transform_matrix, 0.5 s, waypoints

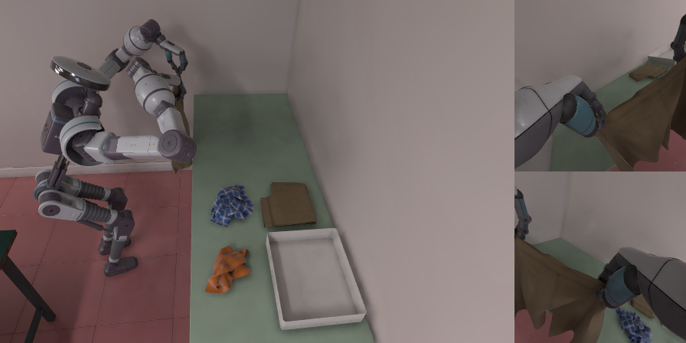R 530 -96 450, 20 14 -97, 97 -18 17, 0, tips 22 52 151, 29 72 155, 6 67 152. L 634 172 446, 4 -24 -97, -85 51 -16, 0, tips 23 -51 151, 29 -71 154, 6 -67 152. Base. Camera 137 -1584 1371, 38 62 -69, 88 -47 6
right matrix: 0.149 0.968 0.200 0.530 0.973 -0.179 0.144 -0.096 0.175 0.173 -0.969 0.450; gripper: 0.000; thumb: 0.022 0.052 0.151; index: 0.029 0.072 0.155; middle: 0.006 0.067 0.152
left matrix: -0.532 -0.846 0.037 0.634 -0.826 0.509 -0.241 0.172 0.185 -0.159 -0.970 0.446; gripper: 0.000; thumb: 0.023 -0.051 0.151; index: 0.029 -0.071 0.154; middle: 0.006 -0.067 0.152
base: 0.000 0.000 0.000

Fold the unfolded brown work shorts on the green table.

right matrix: 0.163 0.978 0.129 0.533 0.968 -0.183 0.169 -0.097 0.189 0.097 -0.977 0.382; thumb: 0.024 0.070 0.144; index: 0.029 0.056 0.148; middle: 0.007 0.065 0.151
left matrix: -0.519 -0.855 -0.021 0.637 -0.832 0.511 -0.215 0.172 0.194 -0.094 -0.976 0.378; thumb: 0.024 -0.069 0.144; index: 0.029 -0.055 0.148; middle: 0.007 -0.064 0.150
